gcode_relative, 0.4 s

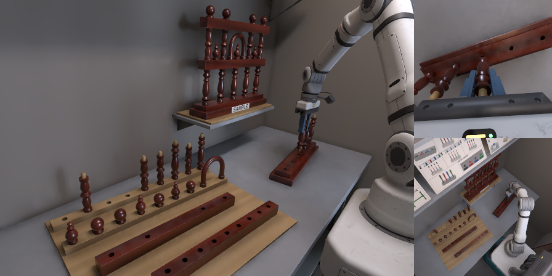R 445 -383 163, 0 0 -100, 13 99 0, 24. Base. Camera 94 684 494, 59 -72 -36, -76 -65 6

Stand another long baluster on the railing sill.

G91 G1 X0.4 Y-0.2 Z-18.9 A0.0 B0.0 C0.0 S0.0
